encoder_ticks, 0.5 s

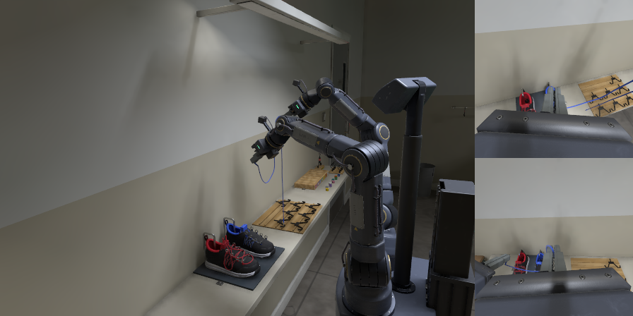R joints 12 9 67 60 -55 83 27, 471 -149 557, 81 9 -57, 11 -99 0, 2. L joints -77 12 -47 80 -18 53 12, 503 43 428, 72 -26 -64, -34 -94 0, 2. Torso joints 471. Base. Camera -37 1133 719, 48 -85 -23, -87 -48 -4
2181,2152,2814,2729,1426,2989,2350,2,1168,2184,1517,2954,1842,2652,2183,2,471,0,0,2048

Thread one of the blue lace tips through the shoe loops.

2273,2132,2779,2877,1516,2899,2382,0,1295,2252,1586,2846,2003,2699,1994,0,471,0,0,2048
